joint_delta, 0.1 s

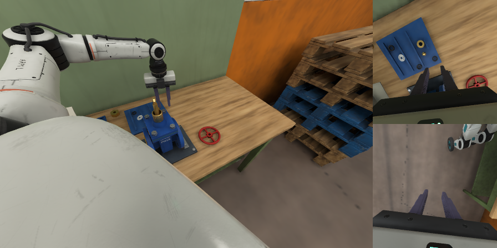R joints -8 125 0 72 126 -92 9, 382 -588 1128, 0 0 -100, 40 92 0, 45. L joints 113 72 -123 92 96 -79 -110, 445 468 908, 0 1 -100, 80 -60 0, 38. Torso joints 363. Base. Head 40 49. Camera 130 51 1330, 50 43 -75, 64 -76 0

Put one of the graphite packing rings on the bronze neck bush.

R500500500500500500500500 L427473495441508575466500
